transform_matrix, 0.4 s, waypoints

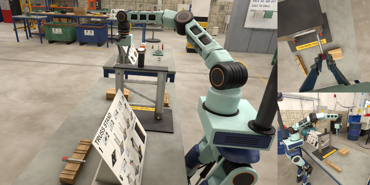R 518 -412 298, 0 0 -100, 100 -2 0, 14. Base. Camera 322 783 671, 7 -90 -42, -99 -10 4
matrix: 0.016 1.000 0.001 0.518 1.000 -0.016 0.004 -0.412 0.004 0.001 -1.000 0.298; gripper: 0.014
base: 0.000 0.000 0.000

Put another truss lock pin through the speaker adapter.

matrix: 0.014 1.000 -0.003 0.518 1.000 -0.014 0.007 -0.406 0.007 -0.003 -1.000 0.298; gripper: 0.000
